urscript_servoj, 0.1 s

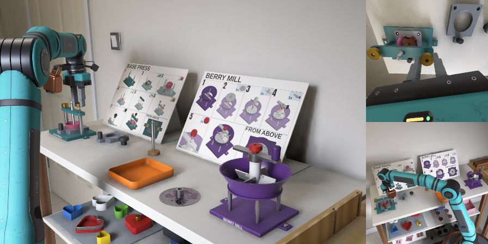R joints -54 16 78 0 86 -144, 508 619 139, 0 0 -100, 31 -95 0, 28. Camera -79 -794 444, 60 76 -26, 78 -62 -2
servoj([-0.9460, 0.2817, 1.3565, -0.0026, 1.4952, -2.5137])
rq_move(190)

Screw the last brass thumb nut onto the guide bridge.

servoj([-0.9458, 0.2820, 1.3609, -0.0028, 1.4907, -2.5138])
rq_move(255)
